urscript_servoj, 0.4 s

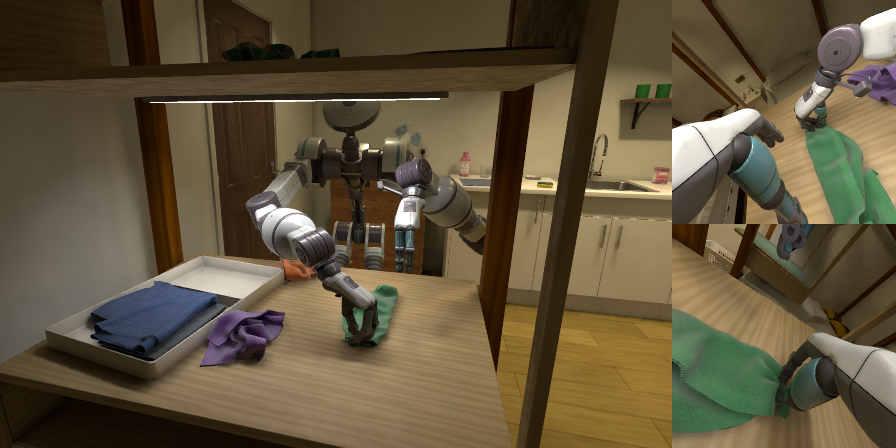R joints 106 7 -74 52 86 -56 -36, 936 149 843, 10 1 -100, 32 95 4, 0, tips 23 59 151, 30 79 154, 6 54 151. L joints 81 42 -30 113 43 -100 39, 762 253 1001, 1 0 -100, -100 -4 -1, 118, tips 21 11 153, 30 -127 154, 6 -128 154. Torso joints 378. Base. Camera 1790 268 1383, -94 -19 -27, -20 98 0
servoj([1.8492, 0.1308, -1.2859, 0.9078, 1.5096, -0.9700, -0.6270]) # right
rq_move(255) # right
set_thumb([0.023, 0.059, 0.151]) # right
set_index([0.030, 0.079, 0.154]) # right
set_middle([0.006, 0.054, 0.151]) # right
servoj([1.4159, 0.7416, -0.5231, 1.9779, 0.7418, -1.7367, 0.6875]) # left
rq_move(3) # left
set_thumb([0.021, 0.011, 0.153]) # left
set_index([0.030, -0.127, 0.154]) # left
set_middle([0.006, -0.128, 0.154]) # left
set_torso([0.378])
set_base([0.000, 0.000, 0.0000])

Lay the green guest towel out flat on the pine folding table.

servoj([1.8640, 0.1359, -1.2831, 0.9271, 1.5022, -0.9917, -0.6060]) # right
set_thumb([0.025, 0.083, 0.138]) # right
set_index([0.030, 0.061, 0.148]) # right
set_middle([0.007, 0.051, 0.149]) # right
servoj([1.4160, 0.7418, -0.5228, 1.9789, 0.7420, -1.7373, 0.6880]) # left
set_index([0.030, -0.127, 0.155]) # left
set_base([0.000, 0.000, -0.0004])
